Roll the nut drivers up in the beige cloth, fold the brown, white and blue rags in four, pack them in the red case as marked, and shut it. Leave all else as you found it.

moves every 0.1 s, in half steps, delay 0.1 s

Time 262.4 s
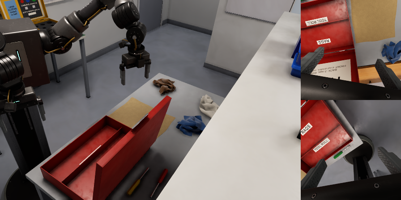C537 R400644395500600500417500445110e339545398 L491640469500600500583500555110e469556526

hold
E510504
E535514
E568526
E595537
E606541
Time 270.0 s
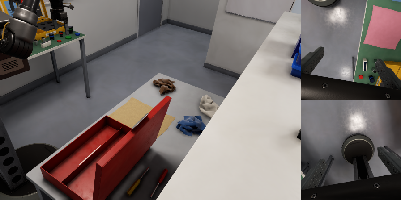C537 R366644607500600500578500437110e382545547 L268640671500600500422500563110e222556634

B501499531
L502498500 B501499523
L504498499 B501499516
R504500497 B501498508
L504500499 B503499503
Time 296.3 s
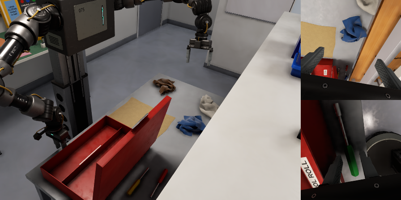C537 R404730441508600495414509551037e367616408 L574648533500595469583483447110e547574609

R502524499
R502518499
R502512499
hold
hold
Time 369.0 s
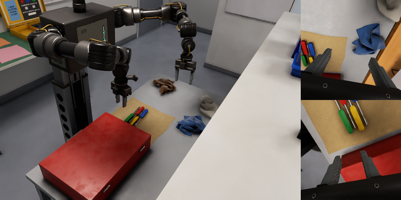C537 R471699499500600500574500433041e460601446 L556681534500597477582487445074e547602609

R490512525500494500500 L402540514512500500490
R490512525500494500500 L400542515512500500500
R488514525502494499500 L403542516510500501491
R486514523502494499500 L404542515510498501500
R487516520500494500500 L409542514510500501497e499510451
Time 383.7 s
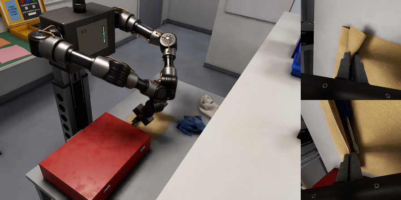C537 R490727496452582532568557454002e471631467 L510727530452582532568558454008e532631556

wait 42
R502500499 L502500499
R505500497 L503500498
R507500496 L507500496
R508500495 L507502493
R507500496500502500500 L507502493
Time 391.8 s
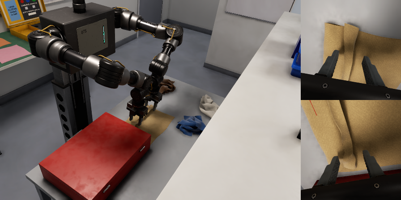C537 R492727494494600503583507445051e465623452 L513727528494600504583507444050e541625570

R500512500 L500512500
R502510499 L502512499499500498500
R502510499 L502510499
hold
hold
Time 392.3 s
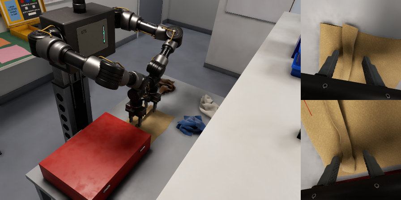C537 R492730494500600499583500444051e465625452 L513730528500600500583500444050e541627571

hold
hold
L500502500
R500502500
hold
R500502500 L500500500
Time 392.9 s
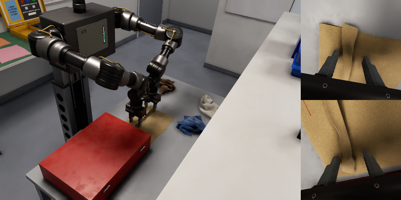C537 R492730494500600500583500444051e465625452 L513730528500600500583500444050e541627571

L502502499
R503502498 L503502498
R507502496 L507502496
R510500493 L509500492
R511500491 L509502492
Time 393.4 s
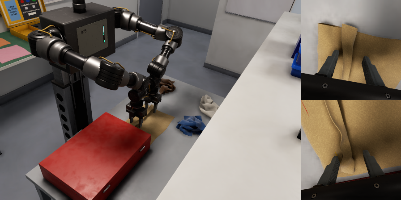C537 R493731493500600500583500444051e465626452 L514731527500600500583500444050e541627571

R512502490 L511502491
R512502492 L512502492
R512500492 L513500491
R512500492500502500500 L512500492
R510502493 L510500493
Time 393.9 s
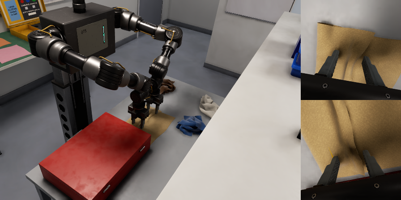C537 R496730491500600500583500444051e465625452 L517731525500600500583500444050e540627570

R508502495 L508502495
R505500497
hold
L500500500
hold
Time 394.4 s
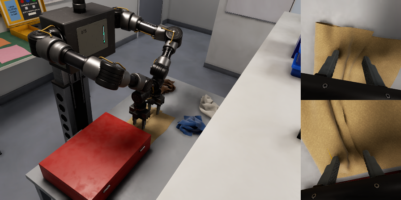C537 R497731490500600500583500444051e465626453 L518731524500600500583500444050e540627570

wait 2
R497500502 L497500502
R493502504 L495500503
R492502505 L492502505
R492500505 L490502507
R490500507 L490502507500502500500
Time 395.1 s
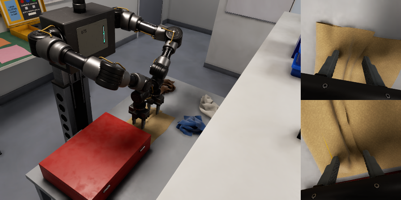C537 R496731491500600500583500444051e465626452 L517731525500600500583500444050e540628570

R490502507502498499500 L492500505
R490502507 L492500505
R492502505 L492502505
R493500504 L493502504
R495500503 L495502503
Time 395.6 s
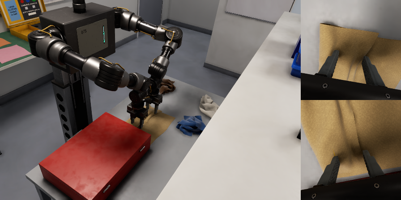C537 R494731492500600501583500444050e465626452 L515731526500600500582500443050e540628570

hold
hold
hold
R500488500 L500484500
R500476500 L502468499500498500500
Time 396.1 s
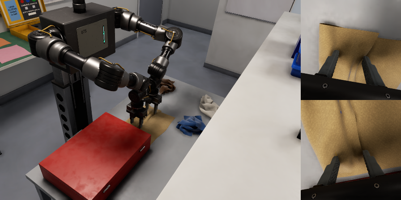C537 R493731493500600501583500444051e465626452 L515732527500600500582500443050e540629570

R502466499497502499500 L503458498
R503464498497502499495 L503460498500498500496
R512464492499500498500 L513462491499500498500
R523470485498500497496 L527468482498500497492
R539474472 L544474472499500496500
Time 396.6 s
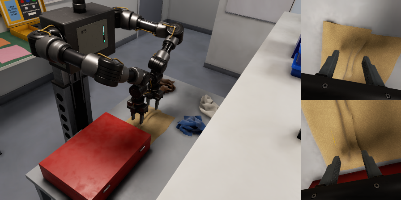C537 R495722492501600499583499444042e465621451 L517722525501600499583499444043e542622571

R552478466498500497496 L555478464499500496496
R556482461498500497500e504480507 L559482459498500497500e496480486
R559488462497500495500 L559488459496500498500e494484487
R557502463499500498500 L557502463499500498500
R554514465502500503500 L555514464501500502500
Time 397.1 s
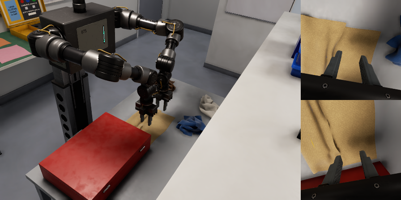C537 R508718483504600497583495444038e465616452 L530718516503600498583496444038e541617569

R546522468503500505500 L549522468503500505500
R537524473503500505500 L539524472503500505500
R523516485 L522516486502500503500
hold
hold
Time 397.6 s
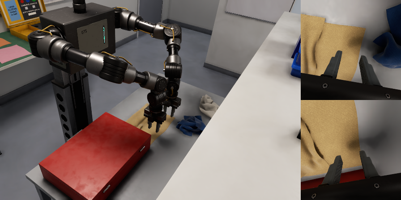C537 R518722476500600500583500444038e468621457 L540722510499600500583501444038e537621562

R498498501500500500500 L498500501
hold
hold
hold
R498514501 L500514500
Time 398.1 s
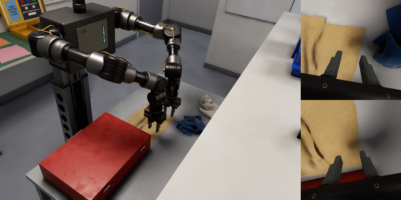C537 R518722477500600500583500444038e468621458 L540722510500600500583500444038e537621562

R498530501 L500530500
R500546500 L500544500
R502550499 L500550500
R500544500 L500546500
R498534501 L498534501
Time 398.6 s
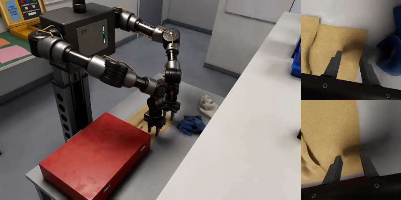C537 R518731477500600500583500444038e468627460 L540731510500600500583500444038e536627561

R498520501 L498518501
L500506500
hold
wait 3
R500502500 L500502500
R500504500 L500506500
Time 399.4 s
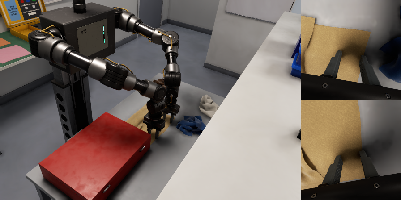C537 R517735477500600500583500444038e468631461 L540735510500600500583500444038e535631560

R500506500 L498508501
R498506501500500500495 L498506501500500500494
R497506502 L497506502
R495508503501500502490 L495506503500500500490
R494506502 L493506504
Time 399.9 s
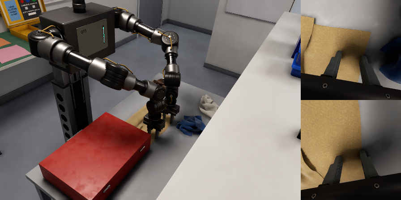C537 R517736477500600500583499444033e468632461 L540736510500600500583500444034e535631560

R494506502500500500492 L495506503500500500492
R493506504 L495506503
R493506504500500500495 L495506503501500502495
L494506506
R495508503501500502495 L494506506501500502494
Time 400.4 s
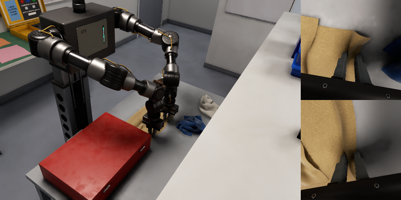C537 R516736478501600500583499444016e468631460 L539736510501600500583499444016e535631561

R493506504 L494506506
R493506504501500502496 L495506503500500500496
R492506503 L495506503
R494508502 L496508505
R493506504 L494506506
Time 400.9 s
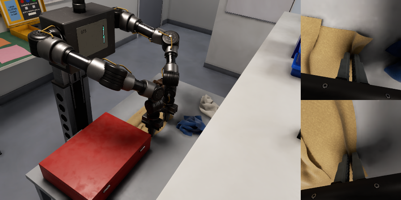C537 R515736478500600500583500444008e468631459 L537735511501600499583499444007e536631562

hold
L497506502
hold
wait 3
R496498501 L495498503
R494490502 L493490504
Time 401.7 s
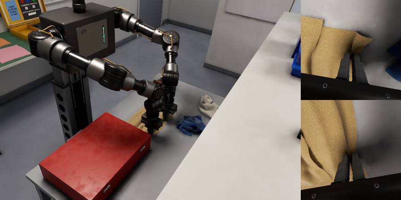C537 R514736479500600500583500444008e468631459 L537735512501600499583499444007e536631562

R494480502500498500495 L493480504501500502495
R492470505 L492470505
R488466508499500498500 L488466508
R487466509 L488464510501500497500
R485462510498500497500 L483464511498500497500
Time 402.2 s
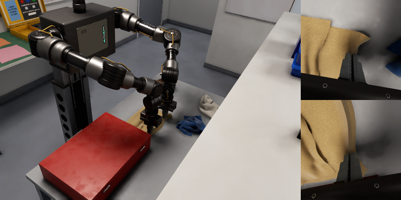C537 R512730480501600500583499444002e467627456 L535730513500600500583500444002e538628564

R480462513497500495500 L480462513497500495500
R473458518496500493500 L476458518497500495500
R468454521494500494500 L468454521496500493500
R463456524494500494500e498462489 L463456524495500492500e508468516
R460462526496500493500 L458462527495500492500e507468514
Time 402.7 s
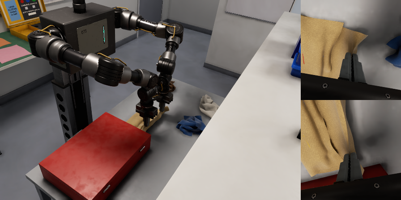C537 R508721483505600497583494444002e465619451 L530721516504600497583495444002e541621570

R456470528495500492500 L458470527495500492500
R456480528493500490500 L458480527495500492500
R458486530493500490500 L456486528493500490500
R458490530493500490500 L456490531493500490500
R451500532491500489500 L453500533492500488500
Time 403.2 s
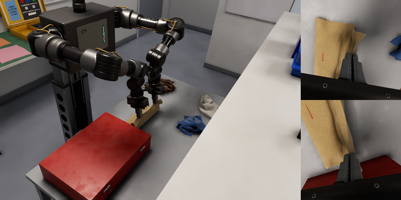C537 R496713491513599491582484445002e464613450 L519713524513599491582484445002e542615572

R448508534490500488500 L448508534491500487500e485508467
R454514532491500487500e526510547 L451514532491500487500e479500449
R463512524491500487500 L463512524494500487500e472496442
R478508514 L478508514496500491500e478494452
R492504505 L492504505
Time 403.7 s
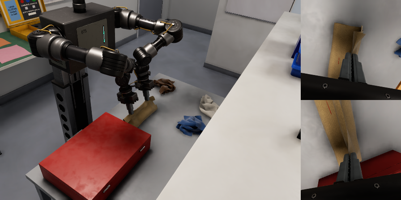C537 R485714498524596484579471447002e469615459 L507714532524596484580472447002e538616563

hold
R500502500
hold
R498500501499500498500 L498500501
R493504504497500495500 L493504504497500495500
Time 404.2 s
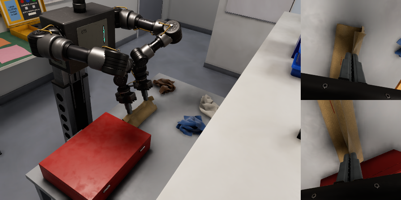C537 R484715499525595483579470447002e470615461 L506715533525595484579470447002e537616561

R488510508495500492500e515500538 L488510508493500493500
R482516512493498490500e520496556 L483516511492500491500
R480516513493498490500e522500560 L483514511496500493500
R486510512496500493500 L490508507
L497502502499502498500
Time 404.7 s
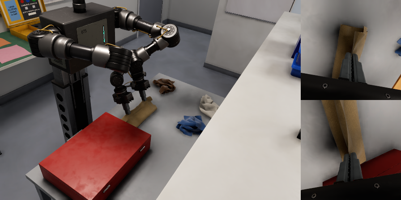C537 R481718501531593479577462449002e473616470 L503717534530593480577464448002e533619555

hold
hold
hold
R495506503504500502500 L495506503501500504500
R492510505508500505500 L489512505501500509500
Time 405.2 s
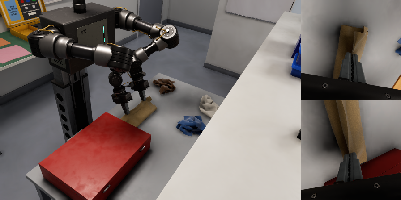C537 R480718502532592478577461449002e474616473 L503718535531593479577463448002e532620554

R490514507512500507500 L487516509500500512500
R488518508513500506500 L485518510499500513500
R487520509513498506500 L485520510499500510500
R485520510512498504500 L483522511499502510500
R485520510510500505500 L483522511499502510500
